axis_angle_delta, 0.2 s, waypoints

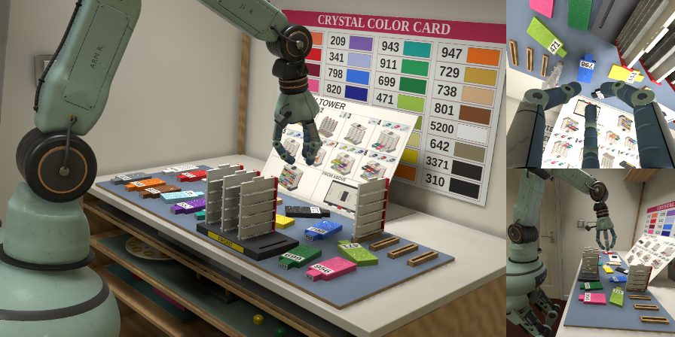R 483 -97 206, 24 0 -97, 7 100 2, 31, tips 0 -23 147, 20 12 146, -21 12 146. Base. Camera -467 -1009 527, 64 72 -26, 76 -65 5

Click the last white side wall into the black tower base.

position: 5.7 -3.5 0.0; rotation: -0.37 -0.07 0.93 3.8; gripper: 3.1; thumb: 0.0 0.0 0.0; index: 0.0 0.0 0.1; middle: 0.0 0.0 0.0
